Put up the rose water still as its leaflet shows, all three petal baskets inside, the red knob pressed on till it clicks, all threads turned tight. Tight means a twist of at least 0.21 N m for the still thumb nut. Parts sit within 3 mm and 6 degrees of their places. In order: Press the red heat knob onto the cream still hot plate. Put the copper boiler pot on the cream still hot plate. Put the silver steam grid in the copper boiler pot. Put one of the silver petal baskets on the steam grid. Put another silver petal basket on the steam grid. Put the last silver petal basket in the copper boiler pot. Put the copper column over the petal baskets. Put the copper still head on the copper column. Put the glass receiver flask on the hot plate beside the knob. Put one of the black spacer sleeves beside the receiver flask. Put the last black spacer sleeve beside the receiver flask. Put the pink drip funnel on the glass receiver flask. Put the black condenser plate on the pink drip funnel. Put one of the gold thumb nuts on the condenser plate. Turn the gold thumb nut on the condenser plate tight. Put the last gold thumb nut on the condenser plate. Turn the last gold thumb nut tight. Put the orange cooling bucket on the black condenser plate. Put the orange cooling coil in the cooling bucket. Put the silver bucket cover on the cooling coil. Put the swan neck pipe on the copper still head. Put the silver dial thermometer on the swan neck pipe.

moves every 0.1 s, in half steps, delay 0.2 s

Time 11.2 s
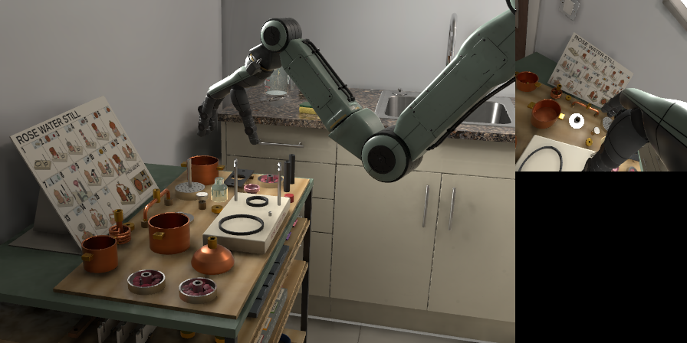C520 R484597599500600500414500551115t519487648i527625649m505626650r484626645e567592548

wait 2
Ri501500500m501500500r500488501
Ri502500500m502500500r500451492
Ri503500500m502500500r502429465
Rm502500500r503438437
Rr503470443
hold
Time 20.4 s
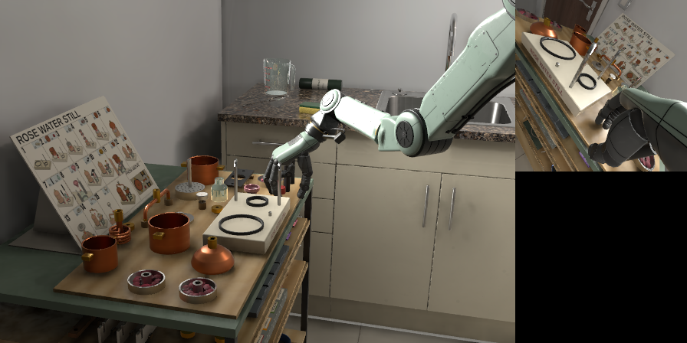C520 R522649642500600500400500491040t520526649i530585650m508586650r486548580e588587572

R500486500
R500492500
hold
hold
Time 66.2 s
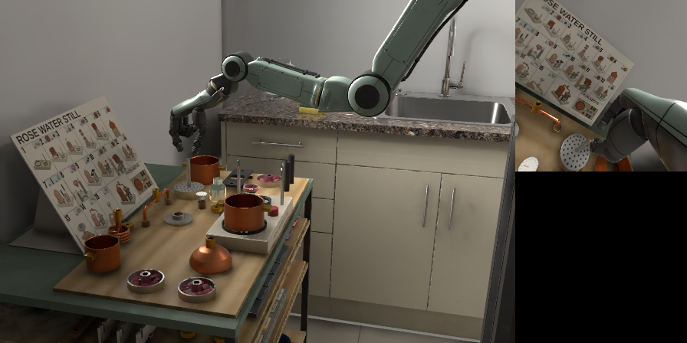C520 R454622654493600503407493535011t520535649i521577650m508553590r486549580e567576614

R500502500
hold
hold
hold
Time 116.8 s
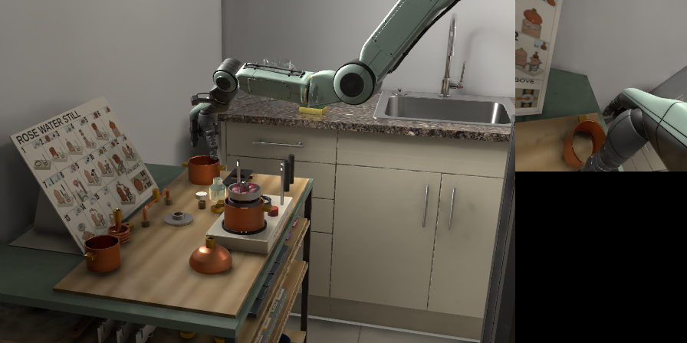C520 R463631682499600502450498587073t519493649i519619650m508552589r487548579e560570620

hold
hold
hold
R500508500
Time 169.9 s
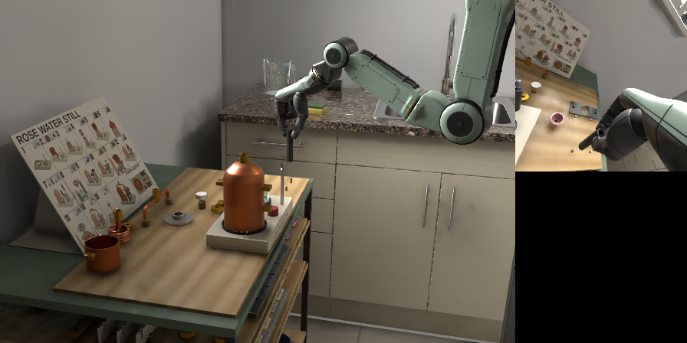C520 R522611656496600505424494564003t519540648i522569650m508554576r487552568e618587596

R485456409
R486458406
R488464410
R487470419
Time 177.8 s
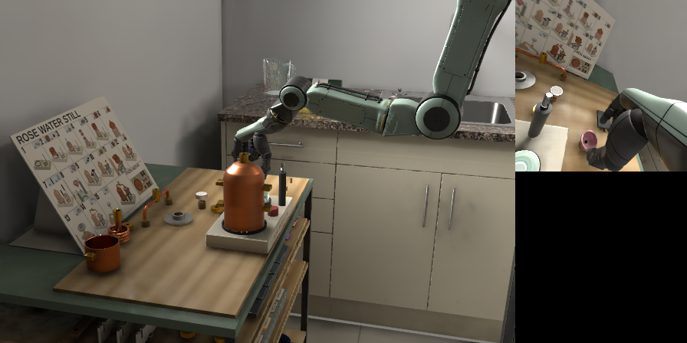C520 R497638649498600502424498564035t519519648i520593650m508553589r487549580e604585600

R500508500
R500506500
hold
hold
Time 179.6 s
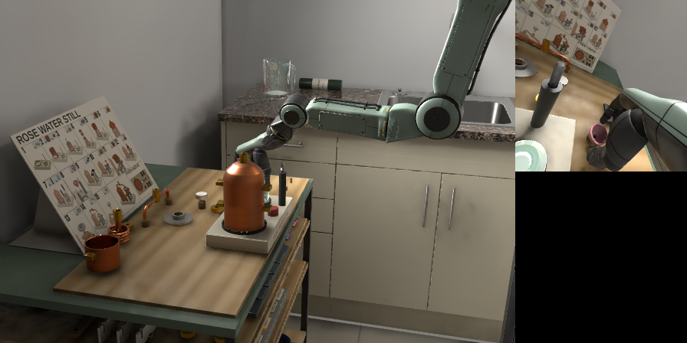C520 R497647649498600502424497564034t519520648i520593650m508553589r487549580e604585600

Rt500503500i500496500
Rt500503500i500496500
Rt500503500i500496500
Rt500503500i500496500
Rt500504500i500496500
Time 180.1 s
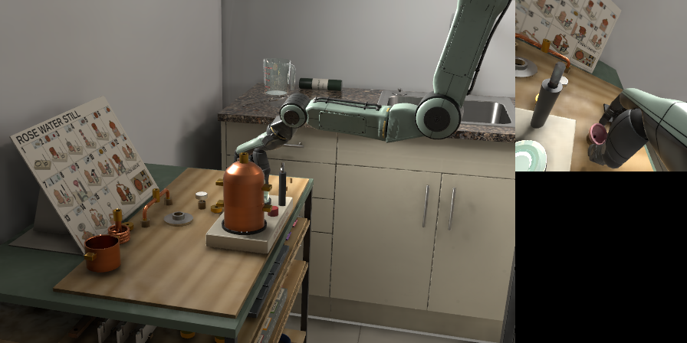C520 R497647649498600502424497564026t520525648i520588650m508552589r487549580e604585600

Rt500499500i500496500
Rt500503499
Rt500508498i501493498m500500497r500500497
Rt501514497i501489497m500500496r500500496
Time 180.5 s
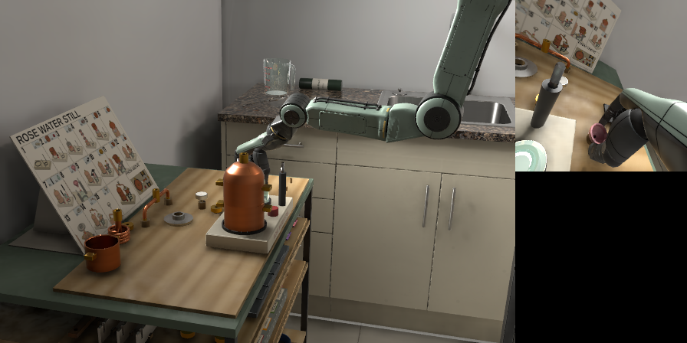C520 R497647649498600502424497564023t520526649i520584650m508552589r487549580e604585600

hold
Ri501489498m500500496r500500497
Rm500500496r500500497
Rr500500497
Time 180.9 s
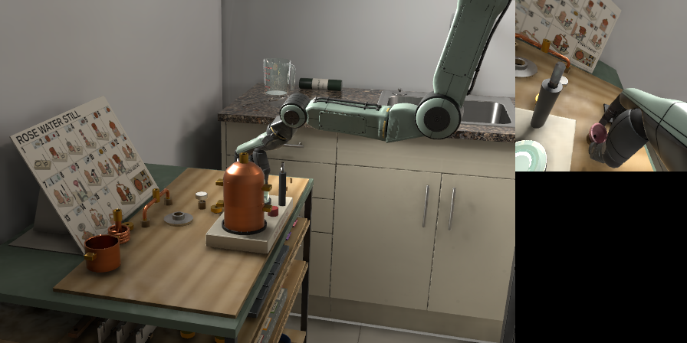C520 R497647649498600502424497564020t520528648i520583649m508553586r487549576e604585600

R499498498m500500496r500500497
R499488498m500500496r500501497
R500474500
R501460497498502501500m500500497r500501497
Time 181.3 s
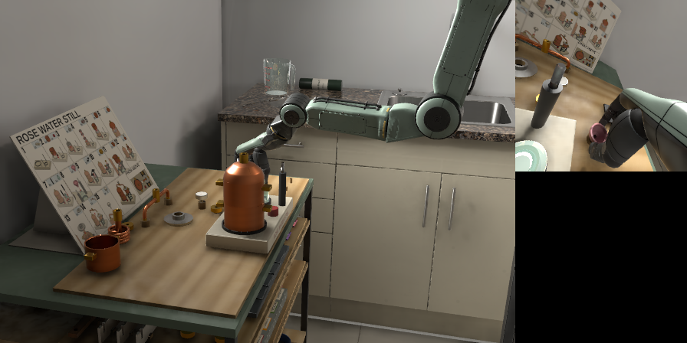C520 R497647648498600502424497564020t520528648i520584650m508553581r487549572e604585600

R503450490500504500500
R506438472500512500500m500501498r500501497
R510430451500520500500
R514430432499528498500
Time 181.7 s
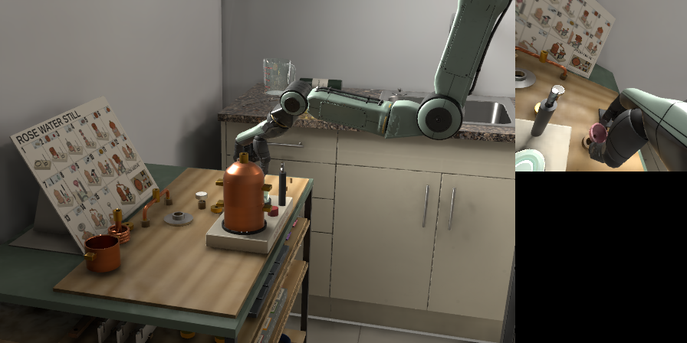C520 R497639648497600502425497566020t520528648i520584650m508553577r487550569e605585599

R515436420499532498500
R515450420499532498500
R513466426499530498500
R510480438499526498500
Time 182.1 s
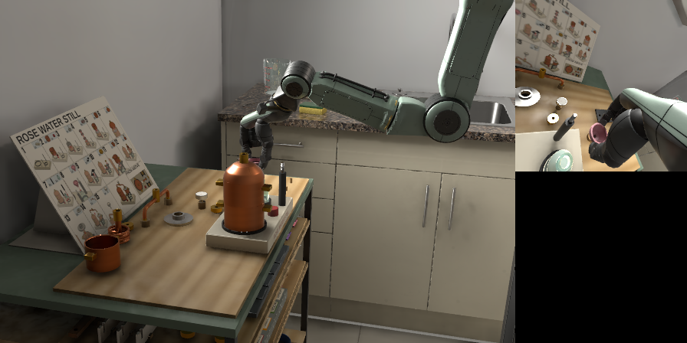C520 R500623632497600503441496581021t520528648i520584650m508554576r487551567e606586596

R508490451499520498500
R504502468499512498500
R503510481499506498500
R501512493
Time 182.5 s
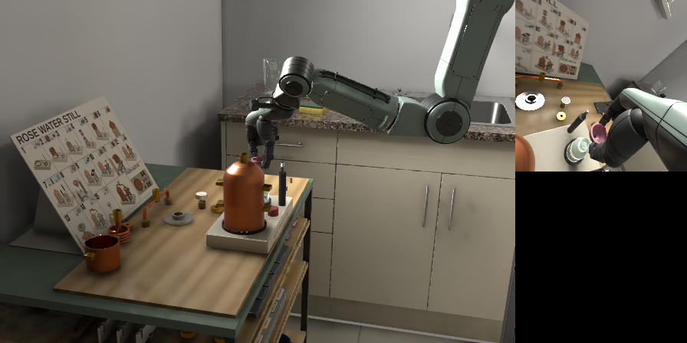C520 R503619619498600503456496590021t520528648i520584650m508554576r487551567e604585593

R499512498
R500508500497500499500
R500504500
R500502500500500500500
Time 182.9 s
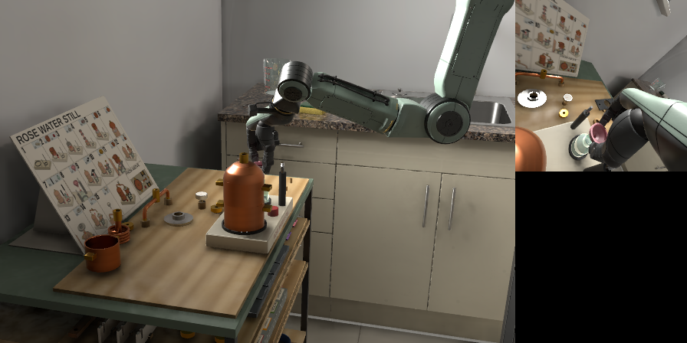C520 R503621618499600503458497591021t520528648i520584650m508554576r487551567e604585592

hold
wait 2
R500502500
R500506500503500501500
R502508499
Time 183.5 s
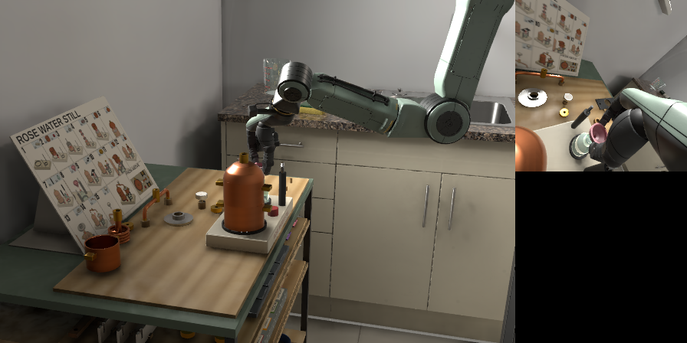C520 R503622618499600503458497591021t520528648i520584650m508554576r487551567e604585592

R502508499
R499508498
R500508500
R500508500
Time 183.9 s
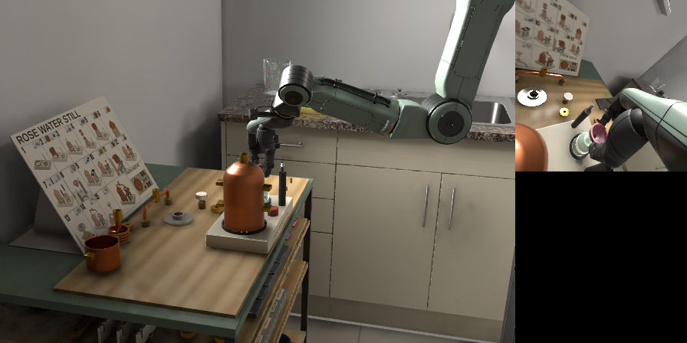C520 R503623618499600504458496591021t520528648i520584650m508554576r487551567e605585592

R500510500
R500510500t500511498r500501500
R500508500
R500506500
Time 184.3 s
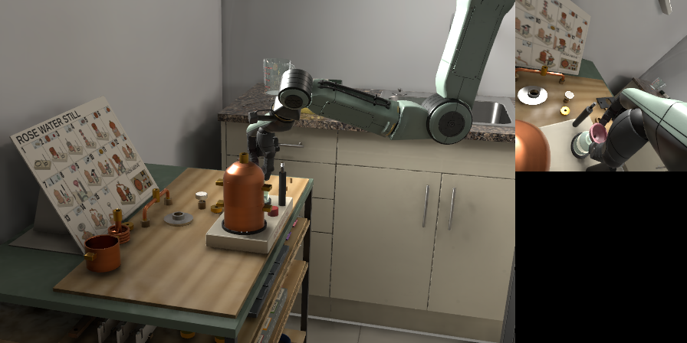C520 R503625618499600504458496591021t520528648i520584650m508554576r487551567e605585592

hold
hold
hold
Rt500506499i501494499
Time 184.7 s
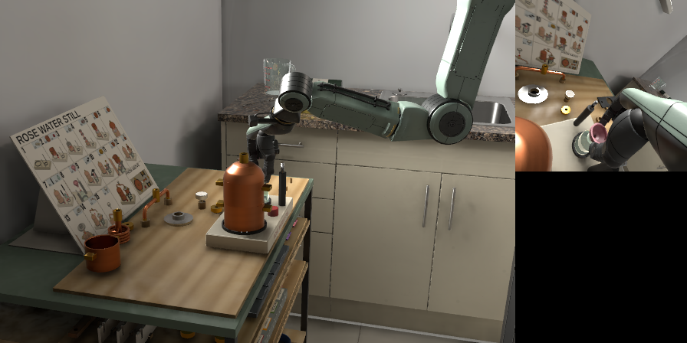C520 R503627618499600504458496591021t520528648i520584650m508554576r487552567e605585592

Rt500499500i500499500
Ri500501500
hold
Rt500499500i500501500
Ri500501500
Rt500496500i500504500
Rt500497500i500503500
Ri500503500m500499503r500499503
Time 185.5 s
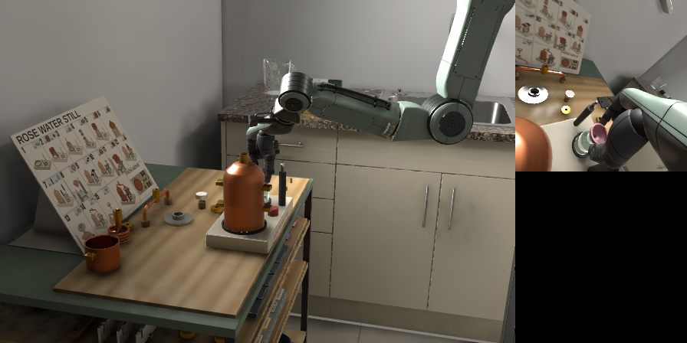C520 R503626618499600504458496591024t520526648i520586650m508554576r487552567e605585592

Rm500500507r500498507
Rt500499500i500501500m500500507r500497508
Rm500500507r500498508
Rm500499506r500499505
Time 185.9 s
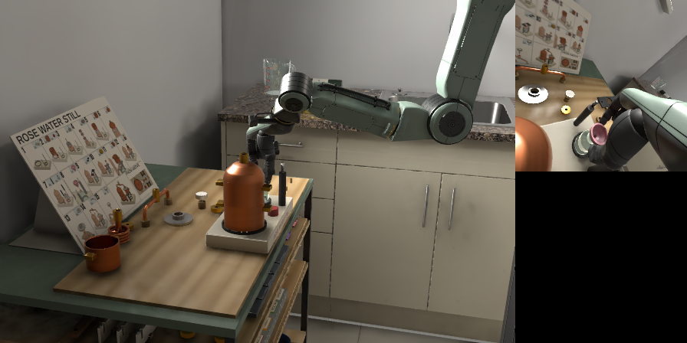C520 R503627618499600504458496591028t519523648i520589650m508553578r487551569e605585592

Rm500499505r500500504
Rm500500503
R500496500m500500502
R500488500
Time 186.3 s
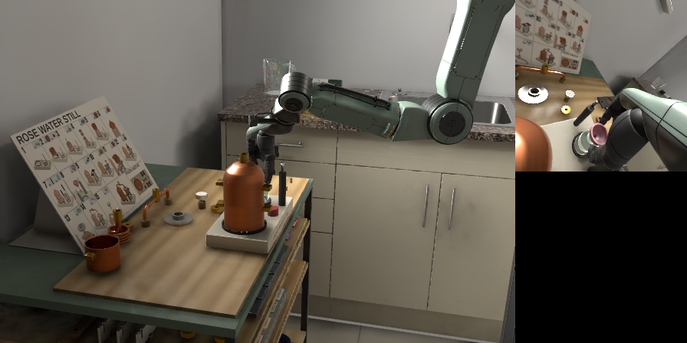C520 R503627618499600504458496591029t519523648i520590650m508552588r487548578e605585592

R500480500
R500474500
R500476500
R500482500
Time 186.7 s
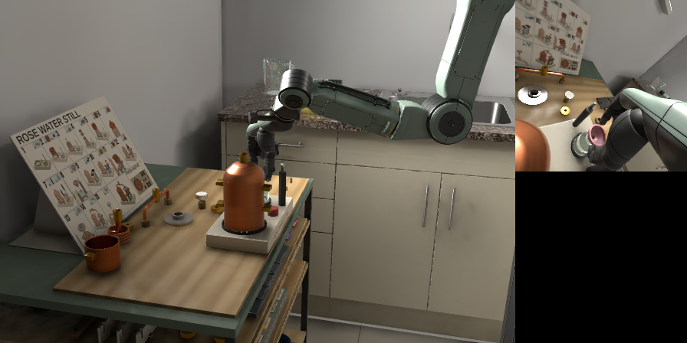C520 R503624618499600504458496591029t519523648i520590650m508552589r487548580e605585592

R500490500
hold
hold
Ri500501500
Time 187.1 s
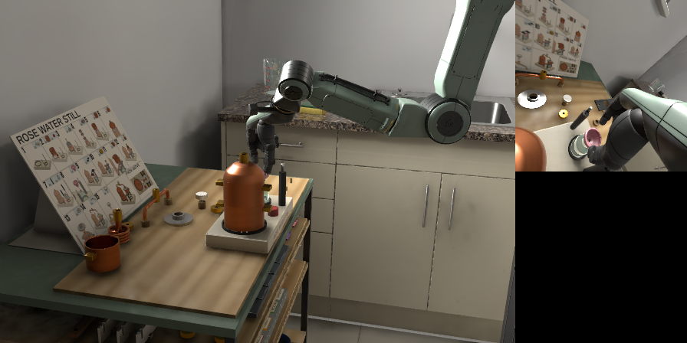C520 R503620618498600504458496591029t519523648i520590650m508552589r487548580e604585592

Rt500496501i501506501m500500505
Rt500485502i503514502m499506526
Rt500473501i506525501m498533551
Rt500471499i508525499m499561552
Rt500478497i507521497m500560533
Ri506511498m503544511
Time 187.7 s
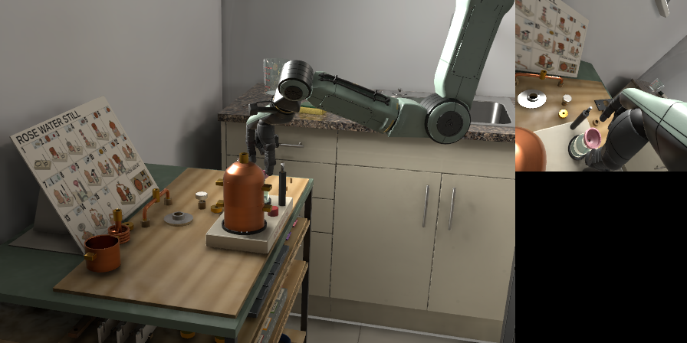C520 R503620618499600504458496591052t519509650i522604652m507558616r487548580e604585592

Rm502521501
Rm501510500
hold
hold
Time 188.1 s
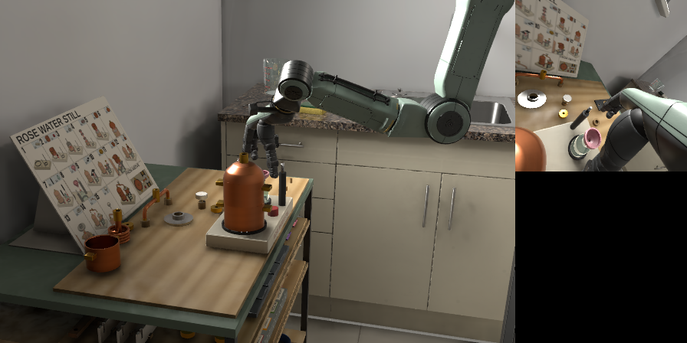C520 R503620618499600504458496591115t519488647i531625649m508622650r487548580e604585592

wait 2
R499486503t500508502i500497501m500497500
R498472505500498500500t500511502i500494501m500494500
R493462520500492500500t500514501i500491500m500491500
R485460538500484500500t500512500i500490500m500489500
